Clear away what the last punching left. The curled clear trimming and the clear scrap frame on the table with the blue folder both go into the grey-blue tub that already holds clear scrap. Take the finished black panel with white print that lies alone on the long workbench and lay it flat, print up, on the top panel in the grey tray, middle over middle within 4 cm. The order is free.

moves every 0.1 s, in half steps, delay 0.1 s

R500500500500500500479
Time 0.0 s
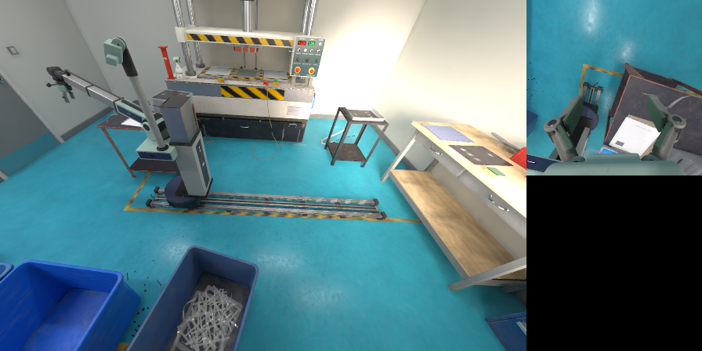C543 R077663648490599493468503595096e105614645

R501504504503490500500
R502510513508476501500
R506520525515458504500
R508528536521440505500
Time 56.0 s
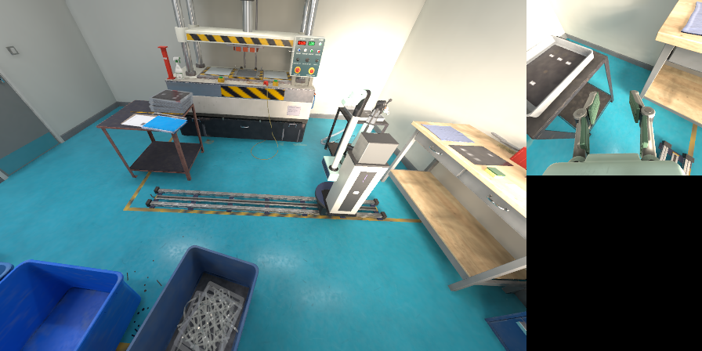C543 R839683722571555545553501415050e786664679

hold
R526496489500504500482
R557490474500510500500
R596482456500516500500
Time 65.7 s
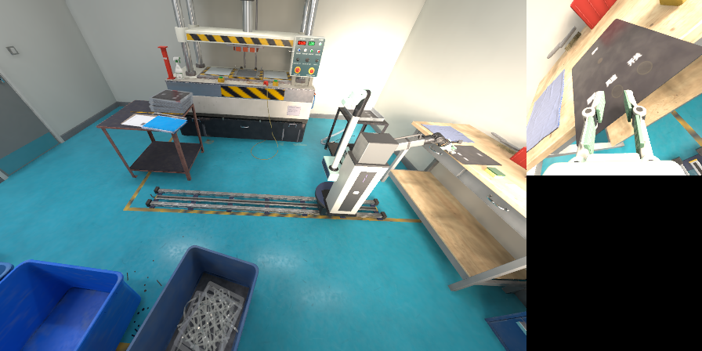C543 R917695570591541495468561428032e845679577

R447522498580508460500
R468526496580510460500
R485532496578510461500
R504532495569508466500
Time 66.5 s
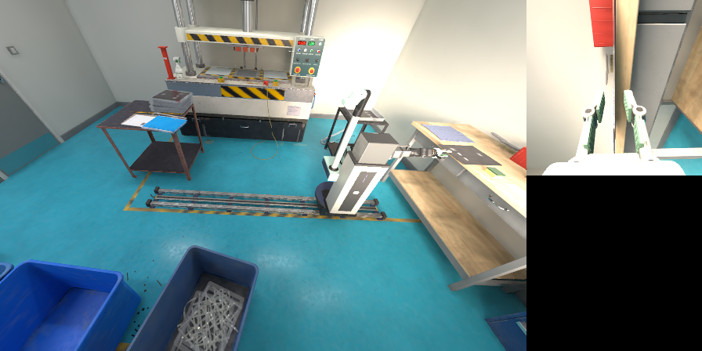C543 R913703569600501503499600498032e830707572

R563502502
R541500503
hold
hold
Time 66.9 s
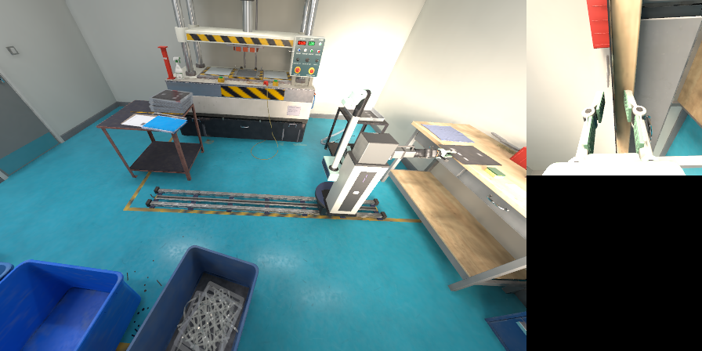C543 R922704570600500503500600500032e841708572

hold
R500500500
hold
R500500500500500500468
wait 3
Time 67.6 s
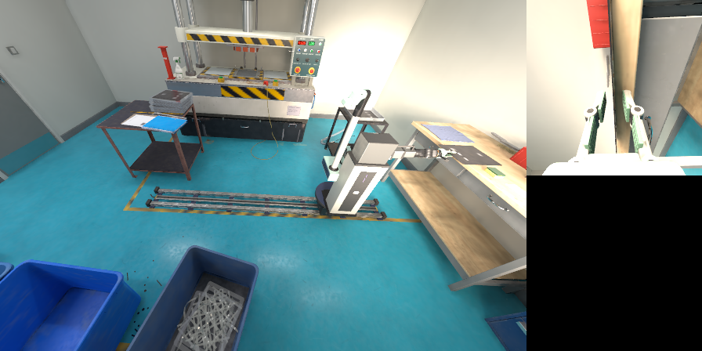C543 R922704570600500503500600500018e841708572

hold
hold
R497484500
R491458501
R479426515
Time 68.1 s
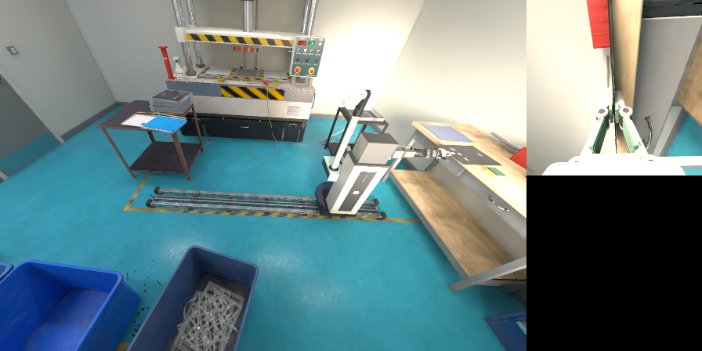C543 R922703570600500503500600500001e841707572

R463404544
R449410583
R441440621
R437472646
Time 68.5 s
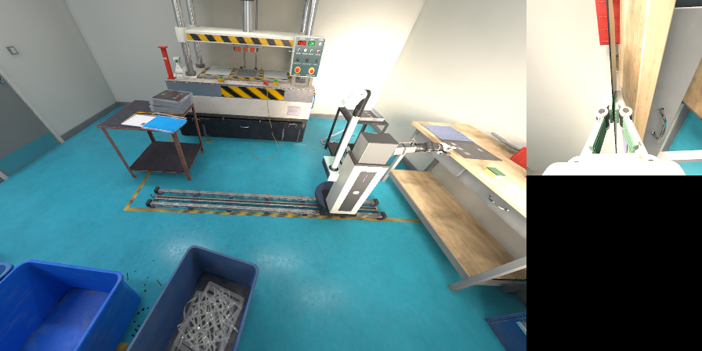C543 R917690576600502503498600500001e837696577

R436490659
R436496661
R439500662
R439500662
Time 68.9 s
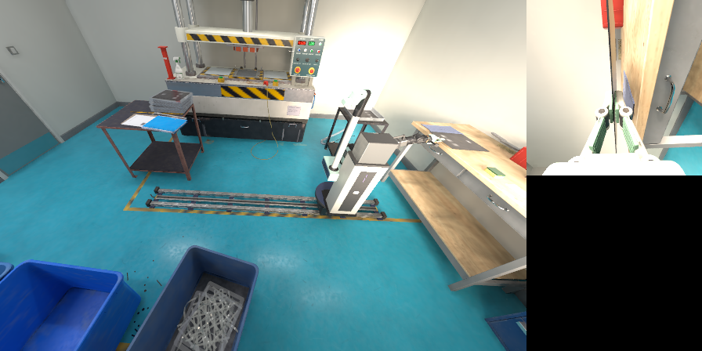C543 R907687601600501502499600500001e826694599

R439500662
R438500660
R438500660
R438498660500498500500
